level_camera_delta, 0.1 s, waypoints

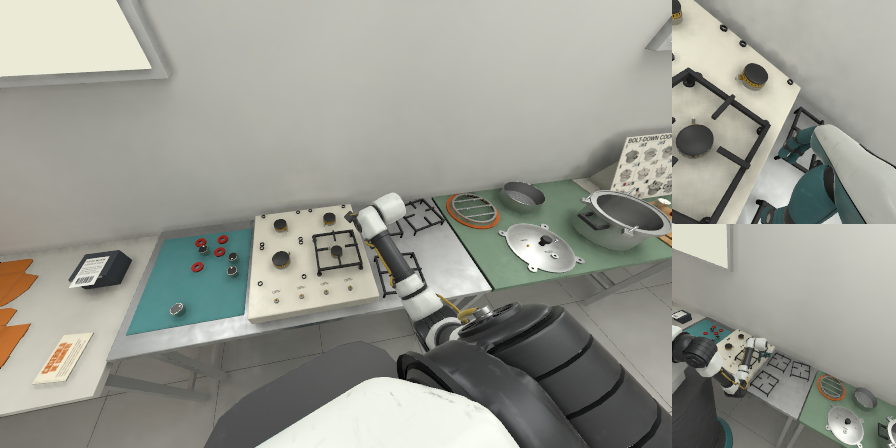R 115 632 486, 3 98 -17, -14 18 97, 62, tips 15 8 125, 24 85 125, 6 85 125, -10 40 66, -22 40 59. Base. Head -26 49. Camera 760, 0 75 66, 100 0 0

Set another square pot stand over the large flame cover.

R580535478498496501501t500500500i500501500m500500500r500500499l500500500 B500500500 E502500
